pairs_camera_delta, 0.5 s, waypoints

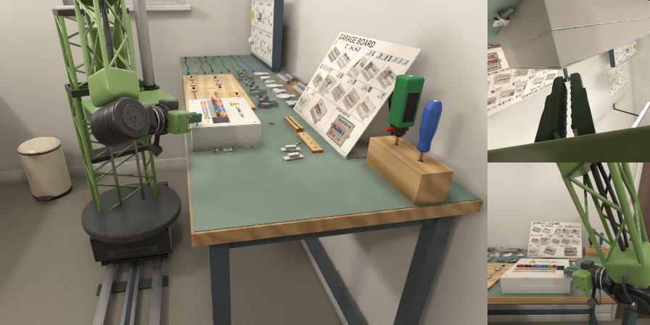R -117 -120 884, 56 -16 81, -82 -24 52, 8. Base. Camera 377, 0 -90 -45

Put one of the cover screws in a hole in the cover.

position x=-1 y=+4 z=+2 grip=-8
